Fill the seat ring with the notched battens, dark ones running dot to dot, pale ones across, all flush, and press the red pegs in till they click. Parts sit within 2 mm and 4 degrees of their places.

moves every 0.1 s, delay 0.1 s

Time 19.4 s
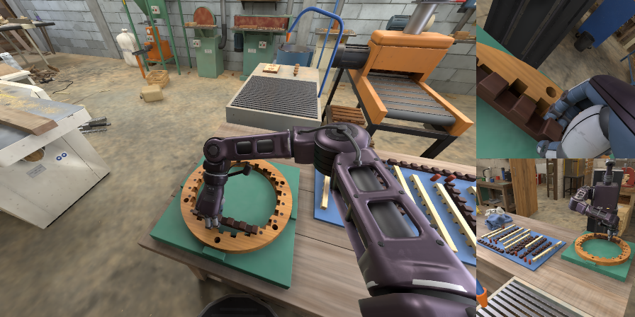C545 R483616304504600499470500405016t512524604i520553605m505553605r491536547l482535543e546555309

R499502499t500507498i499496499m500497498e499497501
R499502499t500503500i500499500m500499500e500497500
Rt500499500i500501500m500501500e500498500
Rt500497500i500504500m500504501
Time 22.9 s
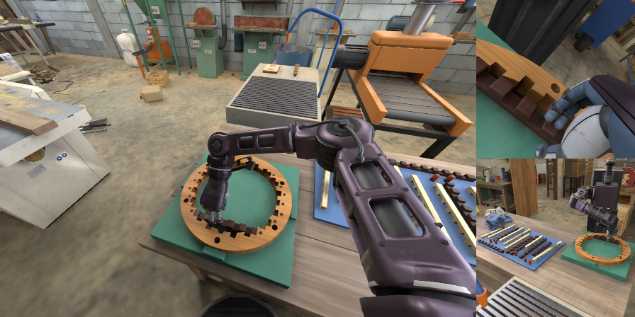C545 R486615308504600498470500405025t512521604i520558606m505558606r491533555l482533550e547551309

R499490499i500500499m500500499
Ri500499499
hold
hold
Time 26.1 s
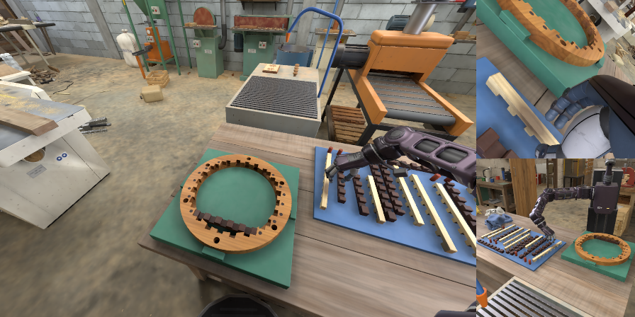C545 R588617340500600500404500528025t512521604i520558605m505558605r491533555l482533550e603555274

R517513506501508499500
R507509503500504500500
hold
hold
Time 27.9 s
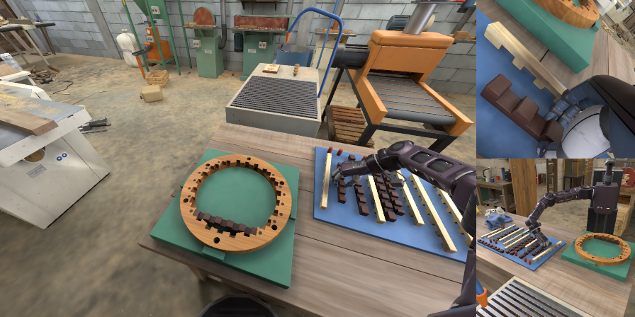C545 R594628343500600501407500537018t512523605i520553605m505554606r491533555l482533550e601561277

Rt501509498i499498499m500496498r500501498l500500499
Rt501511497m500495498r500500497l500500498
Ri499496498m500495498
Rr500500498l501500498
Rr500500498l501500498
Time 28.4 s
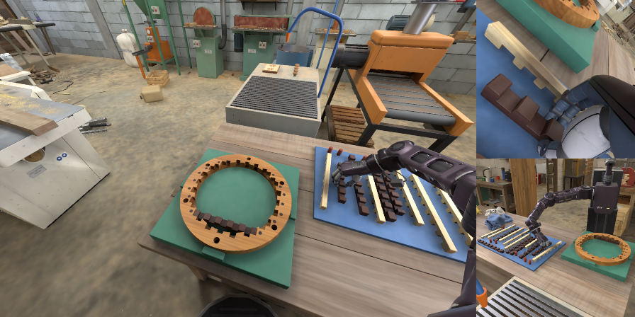C545 R594628343500600501407500537016t512525604i520554605m506553605r492534553l482533547e601561277

R499497500i500496499r500500498
R499494500
R499490500r500500498l500500498
R499486499
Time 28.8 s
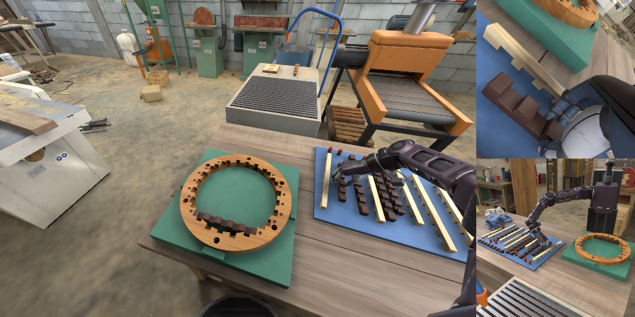C545 R594626343500600501407500537016t513525604i520554605m506553605r492533551l482533546e601560276

R499484499
R499482499r500501498l500501499
R498484499
R499488499
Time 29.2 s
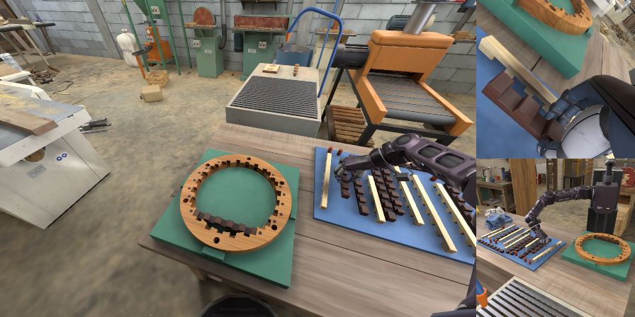C545 R594620343500600501407500537016t513525604i520554605m506553605r492534548l482534544e602558275

R499494499
Rr500501499l500501499
hold
hold
R491495500500503500500
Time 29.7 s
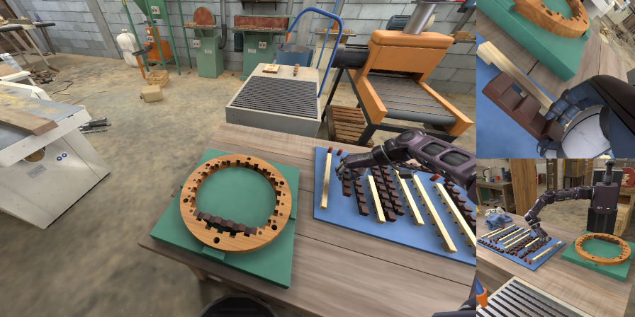C545 R594619343500600501407500537016t513525604i520554605m506553605r492535547l482535543e602557275

R483491501500507500500
R472489503500513499500
R462489504501517499500
R451488506501522499500
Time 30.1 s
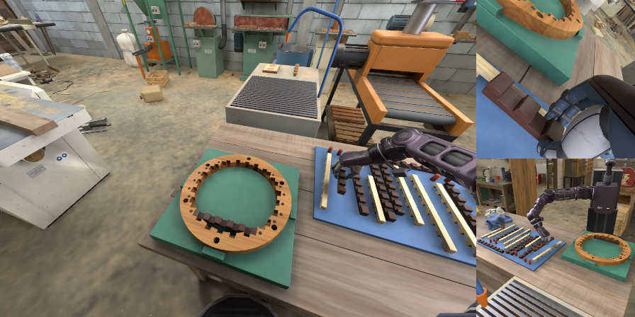C545 R587616344501600500412501548016t513525604i520554605m506553605r492535547l482535543e605554271

R444487507501525499500
R439486507501527499500
R438487507501528500500
R439490507500527500500e482480523
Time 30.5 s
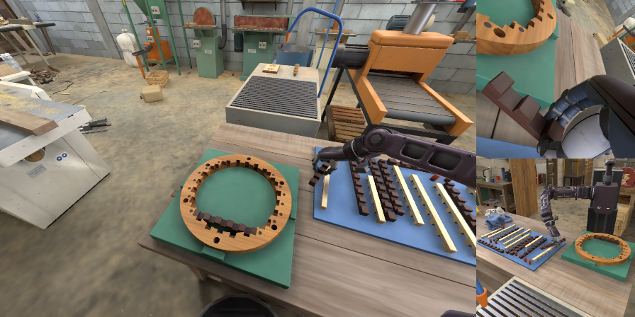C545 R566611347504600501433502574016t513525604i520554605m506553605r492535547l482535543e603546273

R442494507500527500500e480491526
R443497507500527500500e475499531
R441497508501528500500
R438498509501529499500
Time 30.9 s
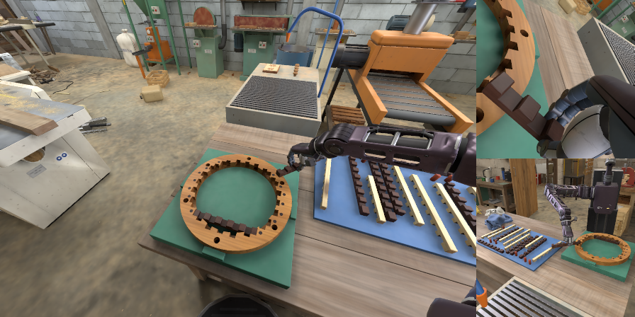C545 R543609350504600499463503593016t513525604i520554605m506553605r492535547l482535543e593543285

R437498509501529499500
R438500508501529499500e440499541
R440502507500528500500e434496536
R446504507500525500500e435496528
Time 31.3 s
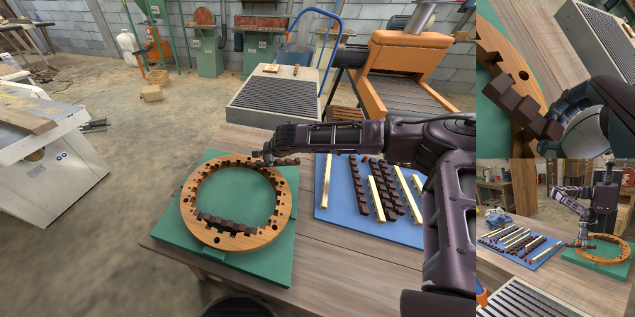C545 R519609353505600498500502600016t513525604i520554605m506553605r492535547l482535543e570542301

R454505505500521499500e438495520
R465506504500516499500e452497512
R475506503500511500500e464502508
R486505501500507500500
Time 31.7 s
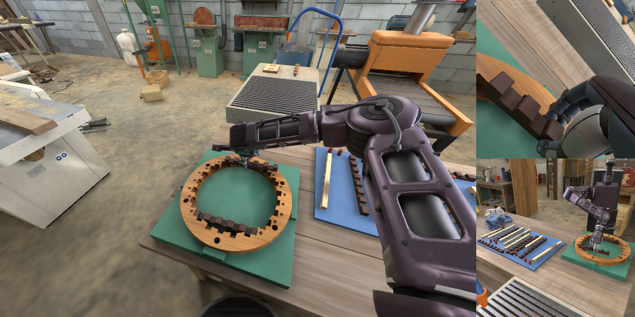C545 R503611356505600496527502596016t513525604i520554605m506553605r492535547l482535543e551541307

hold
R499500499501500500500
hold
hold
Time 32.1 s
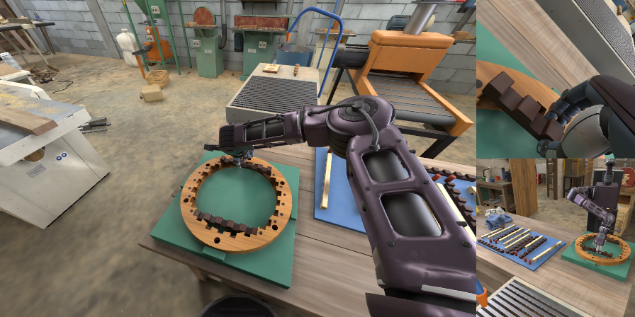C545 R501613356505600496530502595016t513525604i520554605m506553605r492535547l482535543e549542308

R500502498501500499500
R500504498502500499500
hold
R499501498
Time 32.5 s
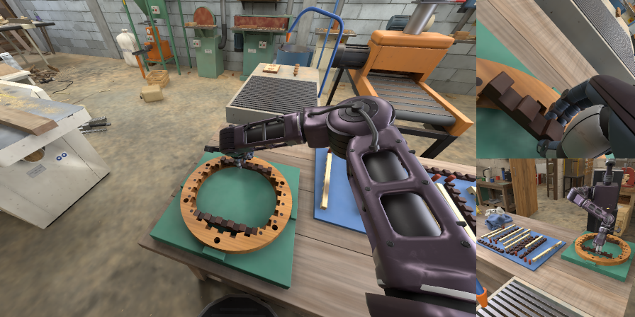C545 R501614356506600498530500595016t513525604i520554605m506553605r492535547l482535543e548543308

R499502498
R499503499
R499503499
R499503499
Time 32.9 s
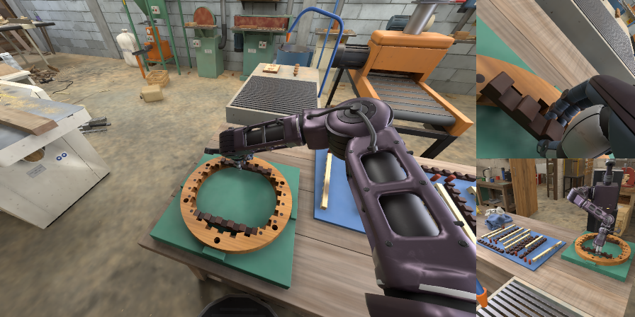C545 R501615356506600498530500595016t513525604i520554605m506553605r492535547l482535543e548543308

hold
hold
hold
R500501499
R500503499t500507499i499497500m500496499r500501500
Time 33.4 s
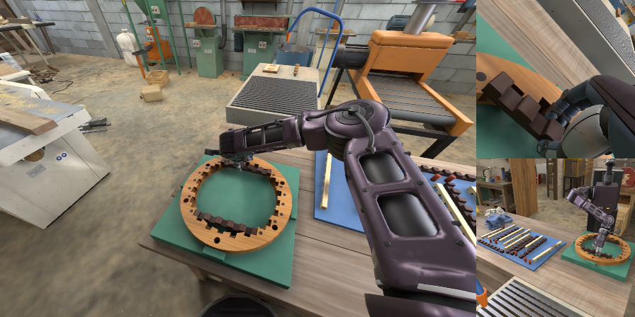C545 R501616356506600498530500595016t513525604i520554605m506553605r492535547l482535543e548544308

Rt500502500i500499500m500499500
R499501499t500499500i500501500m500501500r500499500
Rt500497500i500503500m500503500r500499500
hold
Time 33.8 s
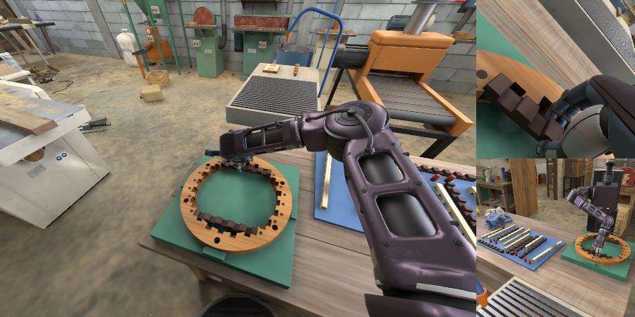C545 R501617356506600498530500595019t513523605i520555605m506554605r492535547l482535543e548545308

Ri500501500
Rm500502500
Rm500502500
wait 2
R505493503m500503501
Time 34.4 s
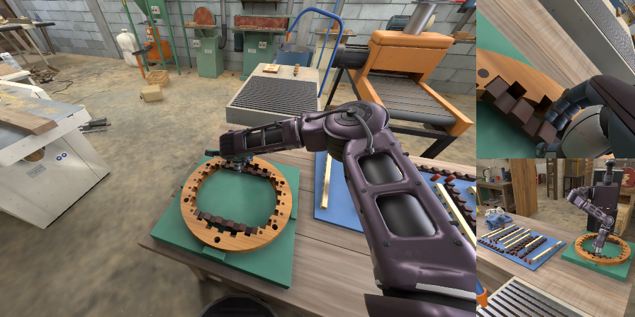C545 R501617356506600498530500595022t512522605i520556605m506556605r492535547l482535543e548545308

R512488507500501500500
R524486513500503500500i500501500r500500501l500499501
R535488518500505500500t500499500l500500502
R547489523500506500500i500502500r500499505l500499503e526494493
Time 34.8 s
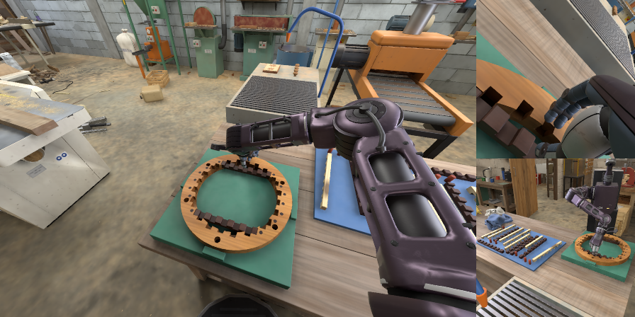C545 R509612360506600498533500594024t512521605i520557605m506559606r492535548l482535544e554543307

R556490526501508500500t500499500r500499504l501497503e528496492
R560494525501509501500l501498504e528500492
R561498523501510501500r500500502l500499503e527505492
R562501520500512500500e523508493
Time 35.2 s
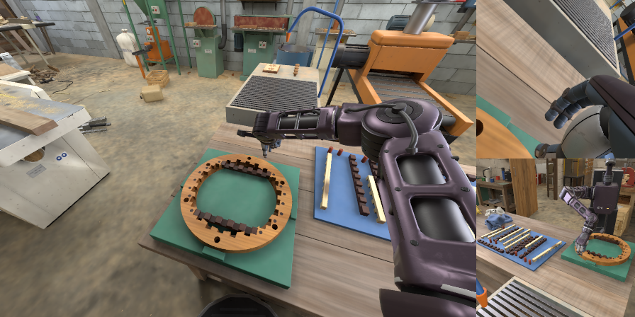C545 R532610370504600498544500590025t512521605i520558605m506559606r492534552l482533548e565542304

R563502517500513500500r500500502l500500501e520507493
R564503513501515500500l500500501
R565503510501516500500r500500502
R566504505501518500500
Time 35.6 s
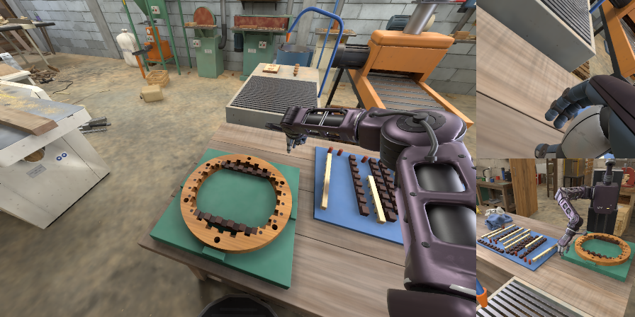C545 R557611376503600497561501580025t512521605i520558605m506559606r492534555l482533549e572546301

R565504501501519500500e514508494
R565504496501521500500
R565503491501522500500
R564504485501524500500
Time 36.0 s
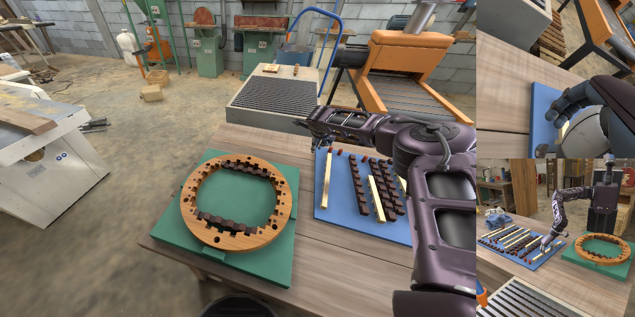C545 R583613375501600497580501560025t512521605i520558605m506559606r492534555l482533550e578549298

R563503481501525500500
R560503475501526499500e514505491
R559503470501527499500e515504490
R556503466501528499500e515504488
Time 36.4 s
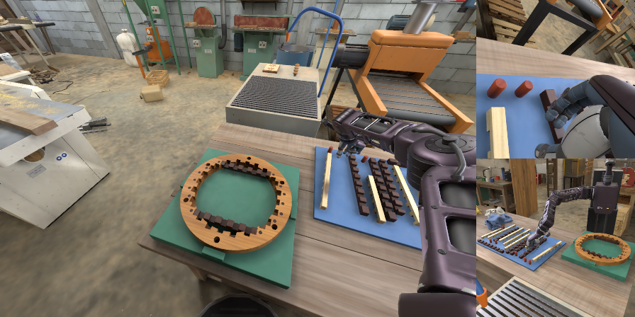C545 R607615366501600498596500529025t512521605i520558605m506559606r492534555l482533550e584552294

R554504462501529500500e516507488
R550504458501529500500e517506488
R548503456500529500500
R540503458500526499500
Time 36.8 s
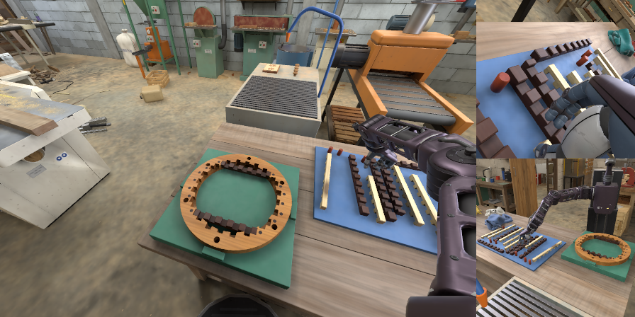C545 R628617351500600499600500490025t512521605i520558605m506559606r492534555l482533550e591554289

R532503464500521499500
R521506474500515499500
R513509483500510500500
R505508491
